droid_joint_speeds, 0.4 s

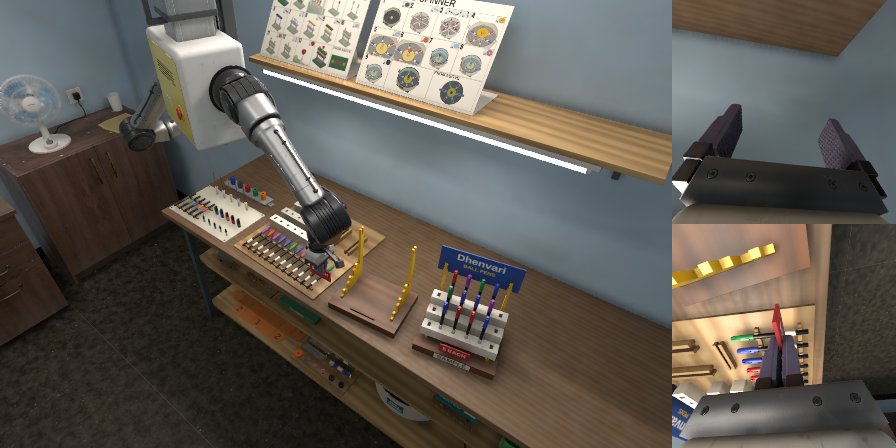R joints 10 62 -80 108 25 -50 -41, 181 -340 111, 0 0 -100, -94 -34 0, 3. L joints -42 17 19 133 12 -50 18, 271 409 305, 69 19 -70, -26 96 0, 94. Torso joints 656. Base. Camera -344 -1259 1171, 42 65 -63, 84 -55 -1

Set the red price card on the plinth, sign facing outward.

[0.06, 0.31, -0.08, -0.26, 0.33, 0.53, -0.44, 1.00, 0.00, 0.00, 0.00, 0.00, 0.00, 0.00, 0.00, 0.00, 0.000, 0.000, 0.000, 0.000]
